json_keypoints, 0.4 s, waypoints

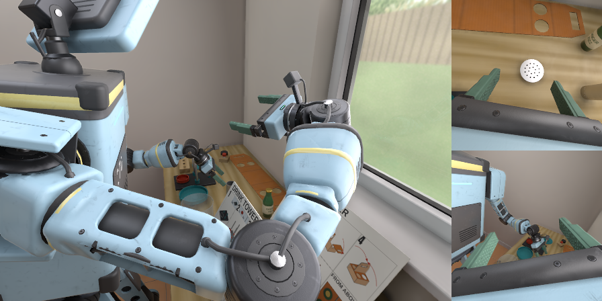R 416 -45 495, -44 89 -7, 81 43 41, 110. L 444 337 86, 63 -13 -76, -19 -98 1, 91. Base. Camera 192 -586 641, 26 88 -40, 96 -29 -1
{"right": {"points": [468.8, -152.4, 504.2, 363.4, -73.2, 469.1, 468.1, -17.1, 521.7]}, "left": {"points": [367.6, 353.0, 177.7, 433.0, 282.7, 86.7, 454.5, 392.1, 85.9]}, "base": [0.0, 0.0, 0.000]}

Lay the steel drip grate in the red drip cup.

{"right": {"points": [468.8, -152.4, 503.5, 363.3, -73.2, 468.6, 468.2, -17.1, 521.1]}, "left": {"points": [367.7, 338.7, 167.4, 432.8, 268.6, 76.0, 453.8, 378.0, 74.9]}, "base": [0.1, 0.1, 0.000]}
